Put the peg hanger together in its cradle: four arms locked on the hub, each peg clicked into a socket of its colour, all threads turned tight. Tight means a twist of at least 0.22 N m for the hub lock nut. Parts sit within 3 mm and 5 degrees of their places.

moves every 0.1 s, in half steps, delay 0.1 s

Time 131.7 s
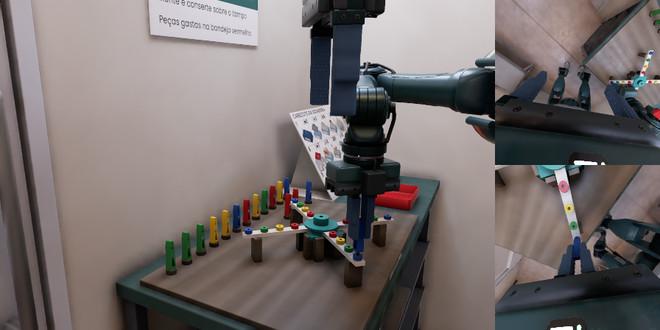C513 R551568403501600500597499522011e571507474 L523507346500600500501500600110e564450283

R500510502
R500512502
R500512502
hold
hold
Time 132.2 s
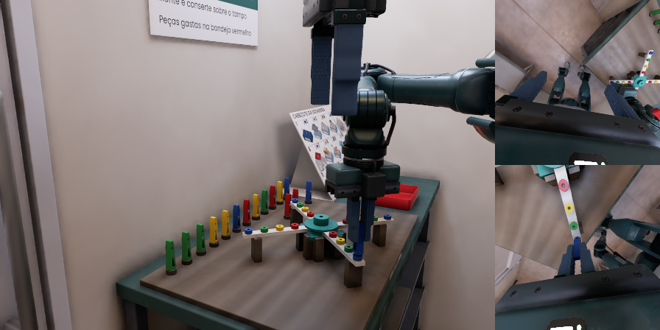C513 R551569402501600500597499522011e571507474 L523507346499600501501499600110e564450283

R500514502
R500518502
R500520502
R500520502
R500522502500500500500
hold
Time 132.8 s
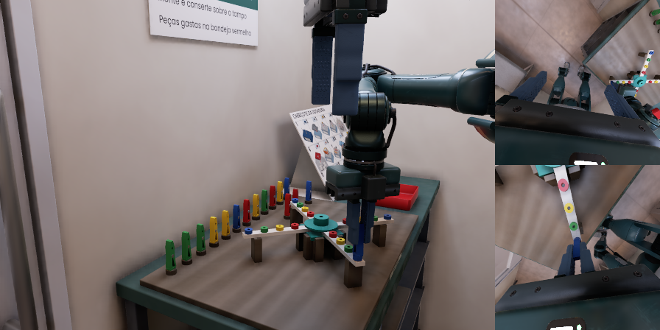C513 R551570402501600500597499522011e571508474 L523507346499600501501499600110e564450283

hold
R502512502
R502502502500500500517
R502500502
hold
hold
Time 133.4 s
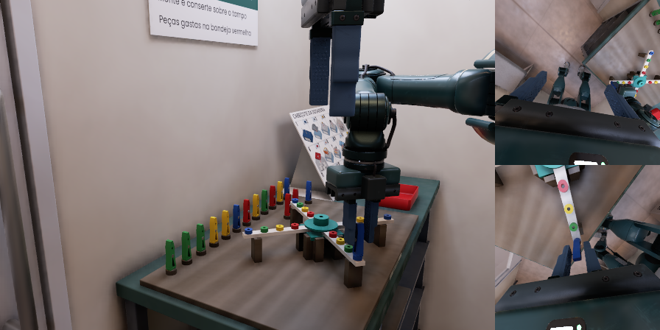C513 R551570403501600500597499522028e571508474 L523507346500600500501500600110e564450283

R498496500
R498482500
R498460500
R498428502500502500500
R487408509500506500500e508456501
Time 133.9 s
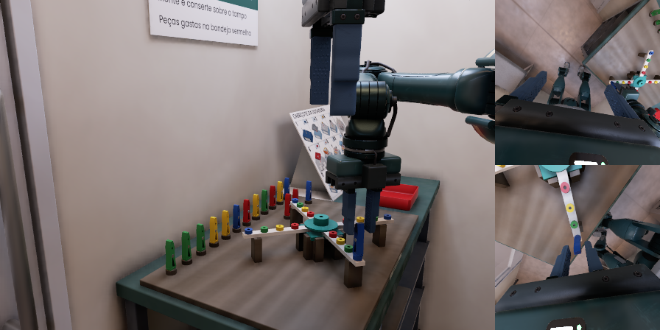C513 R551563403501600500597499522028e571506474 L523507346500600500501500600110e564450283

R451434525500516500500
R415476542500526498500
R397510555500530498500
R393528556500532500500
R393536556500532502500
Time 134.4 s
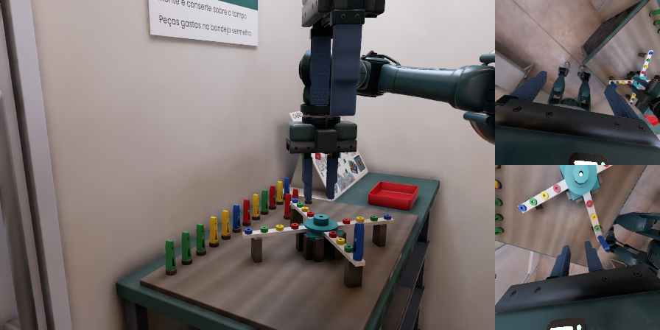C513 R532554412501600500600499502028e573501474 L523507346500600500501500600110e564450283

R393538556502532502500
R391538556502534500500e470508478
R391538556502534502500e461506469
R391538556502532502500
R393538556502532502500
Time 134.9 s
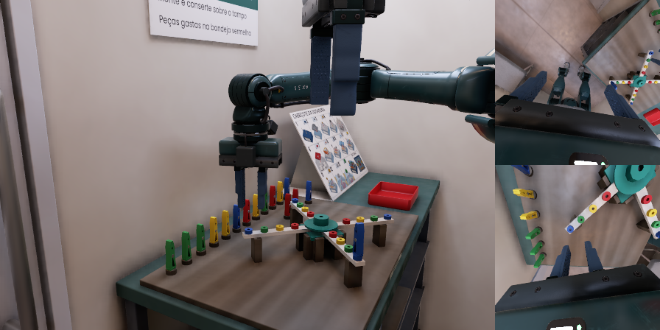C513 R503563428501600500596499471028e565504469 L523507346499600500501500600110e564450283

R395536554502532502500
R404534549502530502500
R436532533502520502500
R468528516502510502500
R487516507
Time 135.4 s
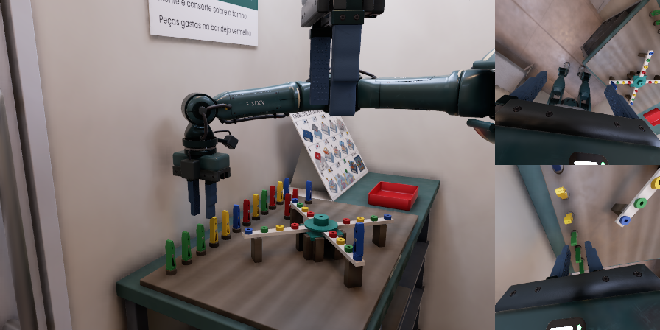C513 R480572439501600500586499449028e552509455 L523507346500600500501500600110e564450283

R496506502
R498502500500500500500
hold
hold
R500514498
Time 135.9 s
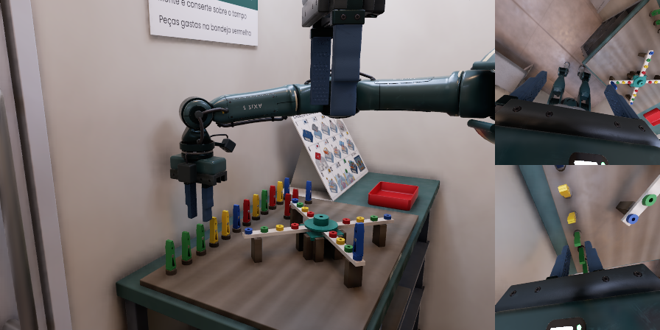C513 R479573440501600500585499448028e551510453 L523507346500600500501500600110e564450283

R500530498500502500500
R500542500
R500546500
R500538500
R500522500
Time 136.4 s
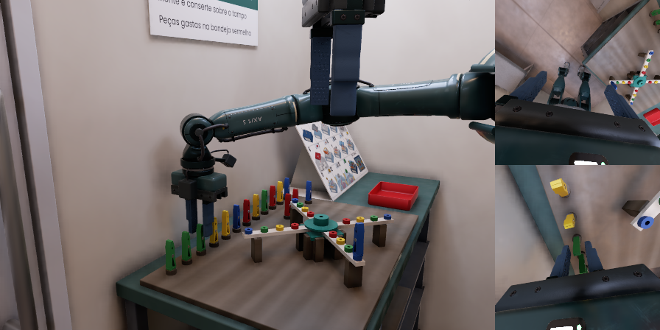C513 R479583440501600500585499447028e551514452 L523507346500600500501500600110e564450283

R500510500
hold
hold
R500500500500500500472
hold
hold
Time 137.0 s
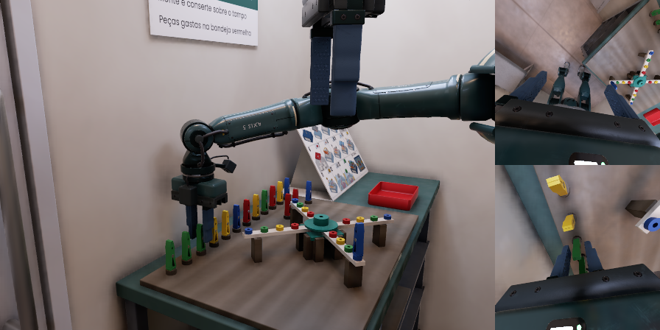C513 R479585440501600500585499447023e551516452 L523507346500600500501500600110e564450283

hold
hold
hold
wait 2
R500484500
R502464500
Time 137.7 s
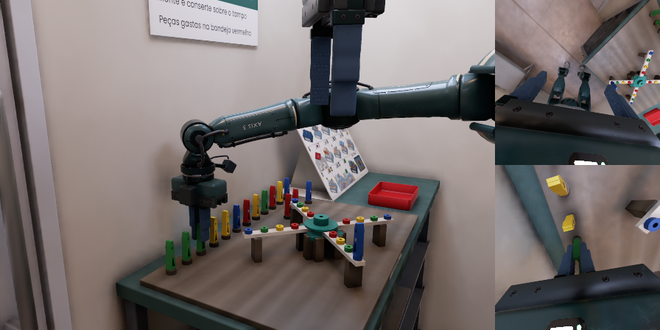C513 R479584440501600500585499447011e551516452 L523507346500600500501500600110e564450283

R510434497500496500500
R525418489500492500500
R555430476500482500500
R585456465500474498500
R599474461500470498500
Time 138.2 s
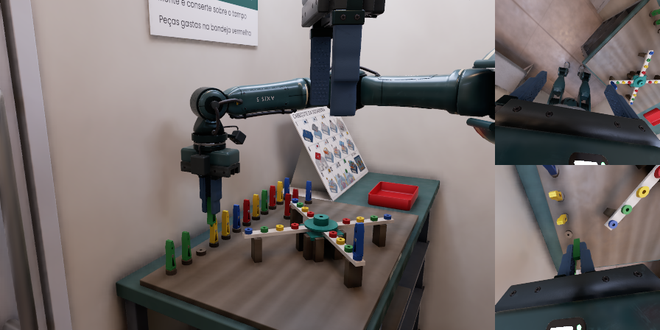C513 R488567436500600500590500456011e556508459 L523507346500600501501499600110e564450283

R604480458500468498500e553486550
R604484458498466498500e550484542
R604486458498466498500
R604486456500468498500
R604484456500468498500
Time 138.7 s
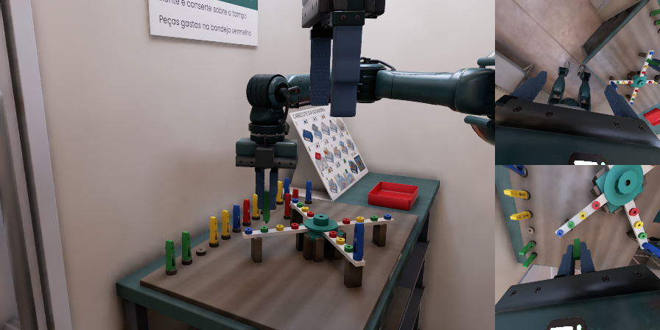C513 R516562425500600500599500485011e570504473 L523507346500600500501500600110e564451283

R604486458498466498500
R602486457498466498500
R600488457500468498500
R591496462500472498500
R561518475500480498500
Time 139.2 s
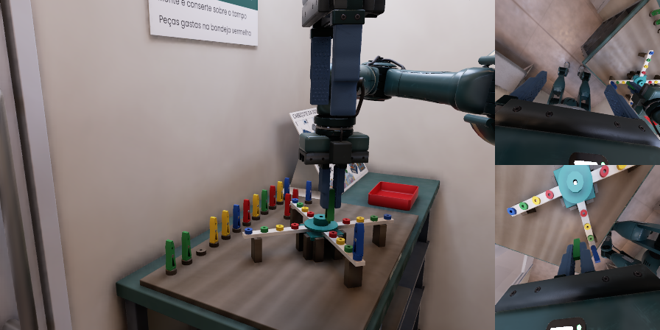C513 R543558413500600501599500516011e578504478 L523507346500600500501500600110e564450283

R530536487498490498500
R509534495
R500522498e500500502
R500510498
hold
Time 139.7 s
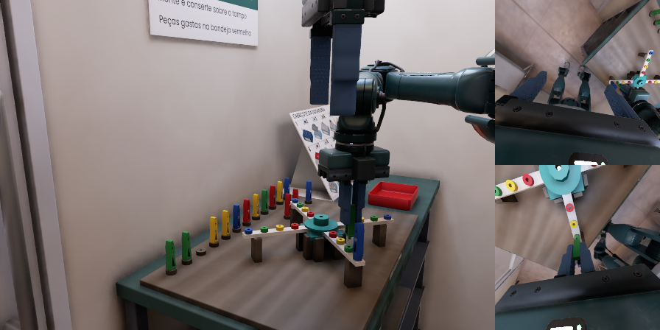C513 R550564410501600500597499522011e579506479 L523507346500600500501500600110e564450283

hold
hold
hold
R498508500
R498514500
R500514500
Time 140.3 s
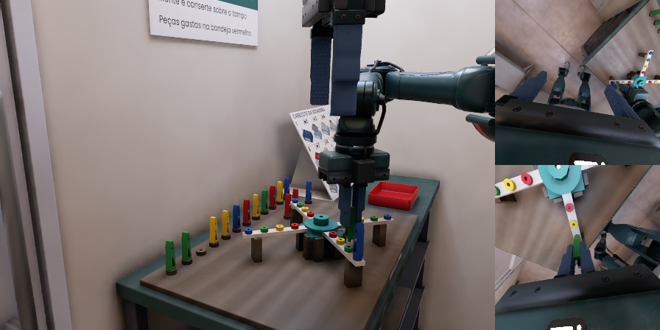C513 R549566410501600500597499522011e578506478 L523507346500600500501500600110e564449283

R500510500
R500508500
R500506500
R500508500
R500512500
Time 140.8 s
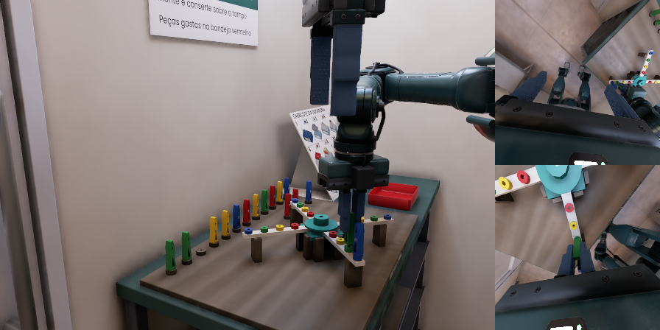C513 R549568410501600500598499522011e578507478 L523507346500600500501500600110e564449283

R500514500
R500518500
R500522500
R500524500
hold
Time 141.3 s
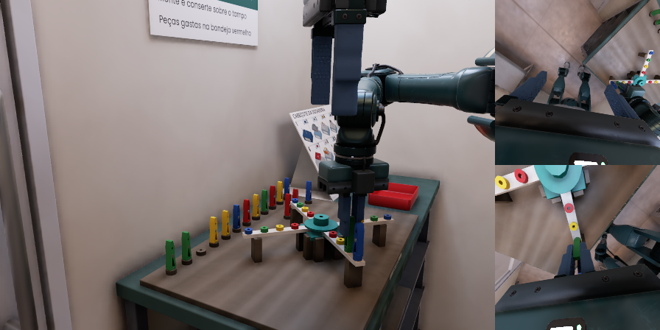C513 R549570410501600500598499522011e578507478 L523507346499600501501499600110e564449283

hold
hold
R500512502
R500502502500500500517
R500500500
hold
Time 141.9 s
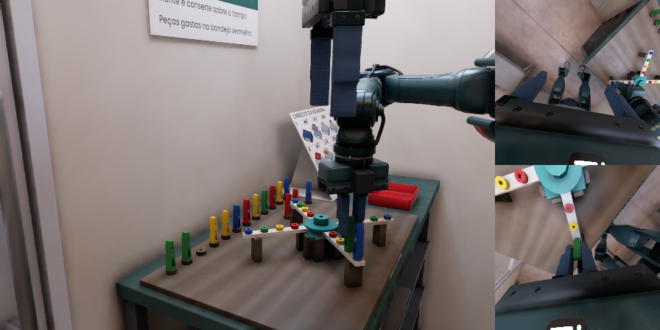C513 R549570410501600500598499522020e578508478 L523508346500600500501500600110e564449283

hold
R500496500
R500482500
R500462500
R498432502500502500500
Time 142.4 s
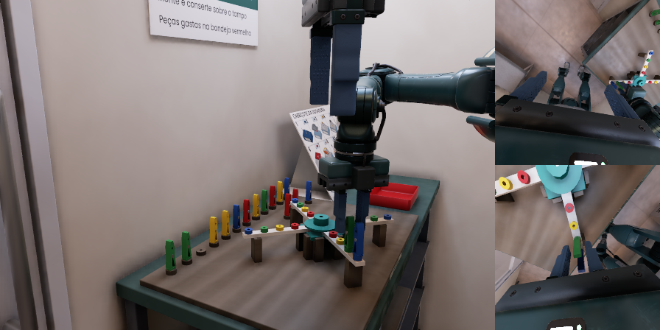C513 R549567410501600500598499522028e578507478 L523507346500600500501500600110e564449283

R491414507500504500500
R461434524500514500500
R429470542500524498500
R411506554500530498500e494498495
R407528558500532500500e494504497
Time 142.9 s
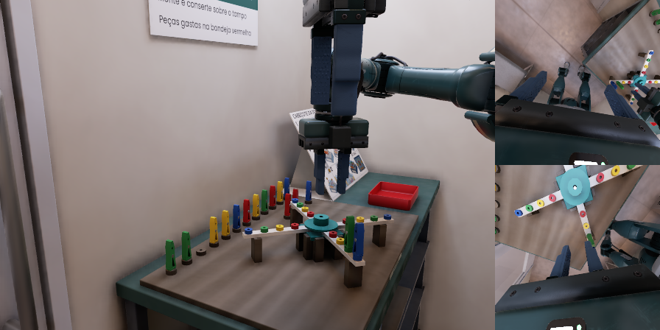C513 R539552417501600500600499509028e579502479 L523507346500600500501500600110e564449283

R405536557500532502500e485512492
R405540557502532502500e474512485
R405540559502532500500e470510482
R405540559500532500500e464514478
R405540559500532502500e461514473
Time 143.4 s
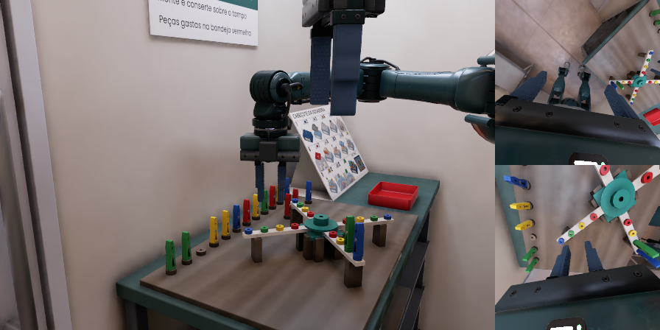C513 R513562433502600500598498479028e574504476 L523507346499600500501500600110e564450283

R405540557502532502500e458512467
R407538556502532502500
R414536550502530502500
R437528539502522502500
R461518524502512502500
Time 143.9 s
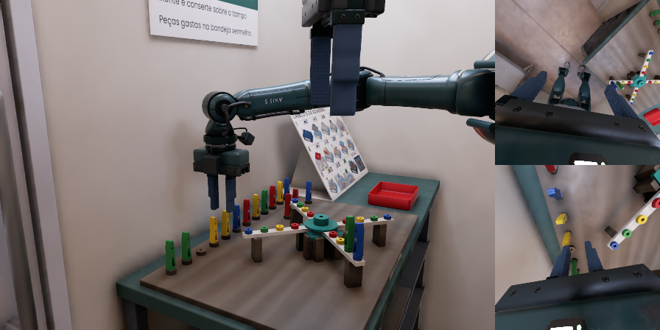C513 R489572448502600499588498452028e561508465 L523507346500600500501500600110e564450283

R481508512502506502500
hold
hold
R500502500
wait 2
R500514500500502500500
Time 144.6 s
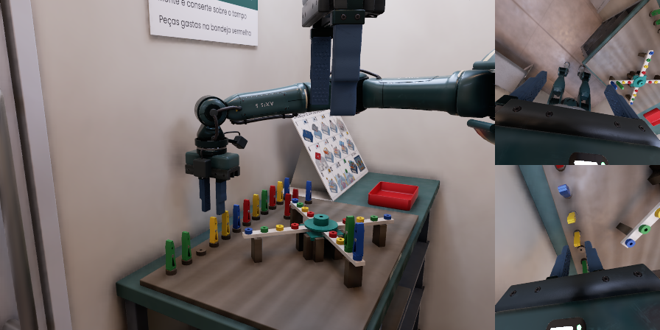C513 R485573450501600500586500448028e558510462 L523507346500600500501500600110e564450283

R500530500500504500500
R498542500
R500546500
R500536498
R500522500
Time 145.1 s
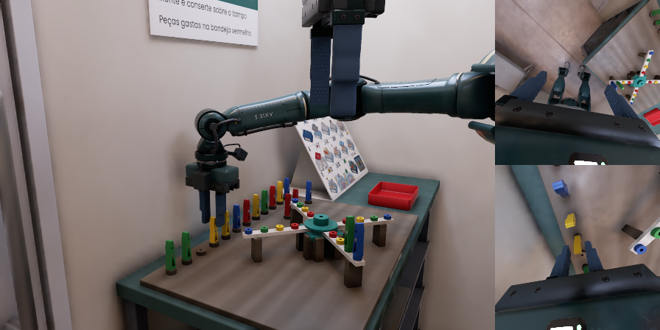C513 R485581450501600500585499447028e557513461 L523507346500600500501500600110e564450283

R500510500
R500504500
hold
R500500500500500500472
hold
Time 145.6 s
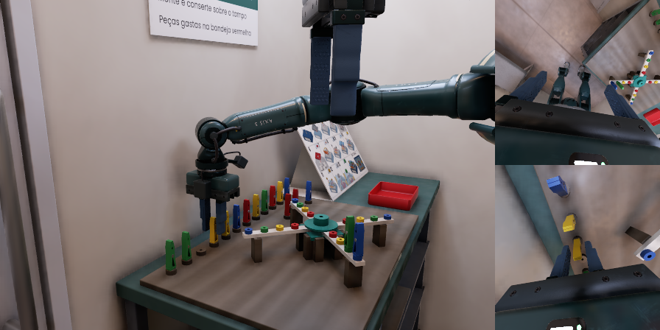C513 R485585450501600500585500447028e557515460 L523507346500600500501500600110e564450283

hold
hold
hold
hold
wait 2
R500482500
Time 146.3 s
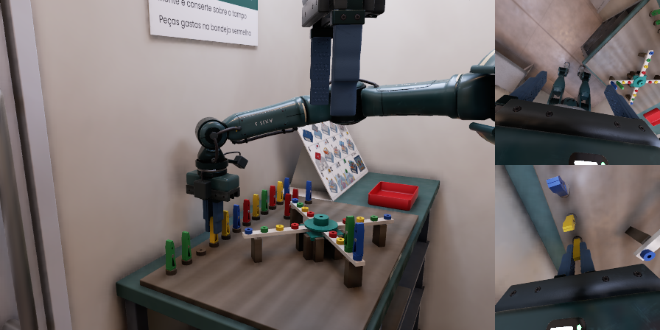C513 R485585450501600500585500447011e557515460 L523507346500600500501500600110e564450283

R502462498
R517436490500494500500
R539420480500486498500
R568432468500476498500
R594456454500466500500
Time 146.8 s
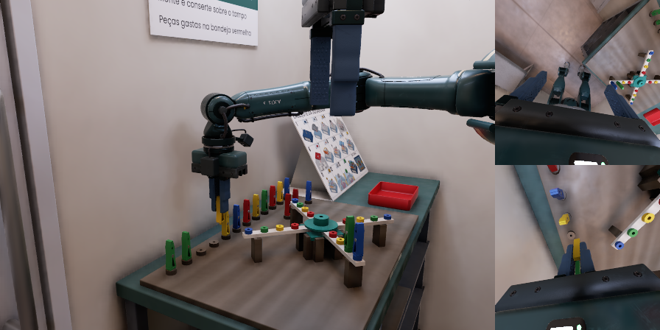C513 R491570447500600501588500453011e561509465 L523507346500600500501500600110e564450283

R605470448498462500500
R607474448498462498500
R607474446500462498500e551488532
R607476446500462498500e547486528
R607476448498462498500
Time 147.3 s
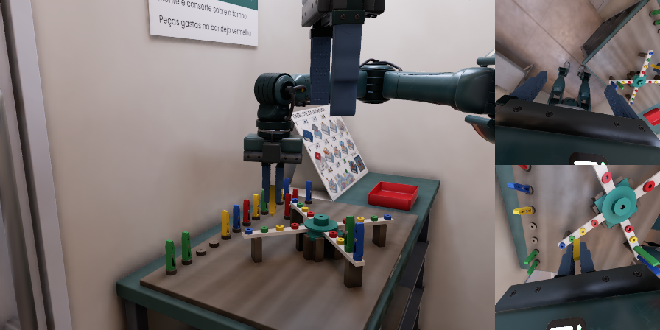C513 R519561432500600501599501487011e577505477 L523507346500600501501500600110e564450283

R605478448498462498500
R600486449500462498500
R592498454500466498500
R562520469498478498500
R528540485498490498500
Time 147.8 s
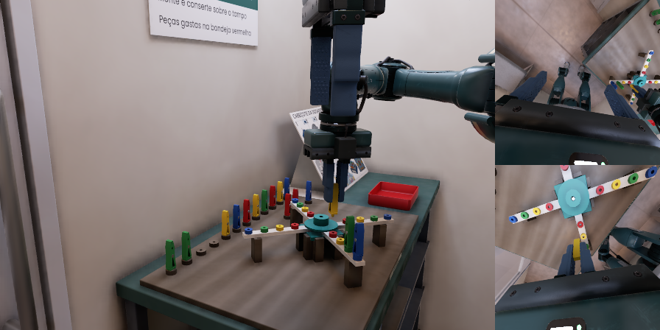C513 R546558420499600501598500520011e585504482 L523507346500600500501500600110e564450283

R507538495
R500522498
R500510500
hold
R500500500
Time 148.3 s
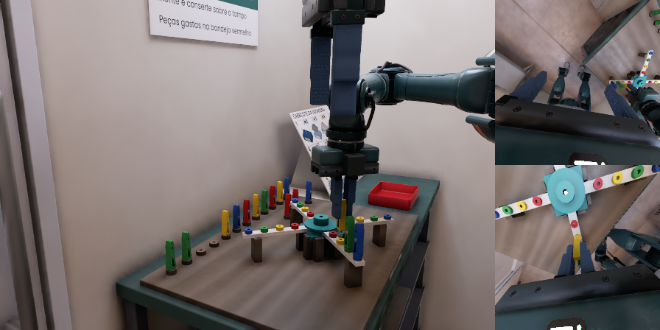C513 R548565419500600500598500522011e586507482 L523507346500600500501500600110e564450283

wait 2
R500508500
R500514500
R500514500
R500510498
R500508498
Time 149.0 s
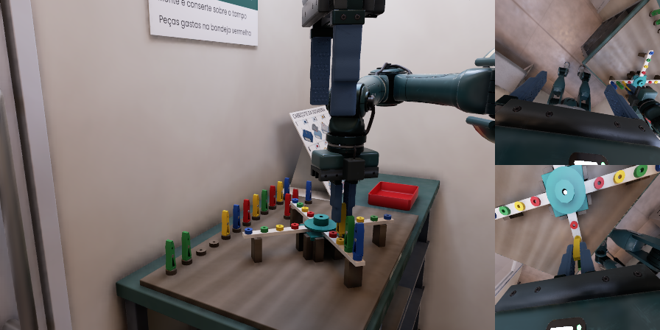C513 R548567418500600500598500522011e586507482 L523507346500600500501500600110e564450283

R500508500
R500508502
R500510502
R500516500
R500520500
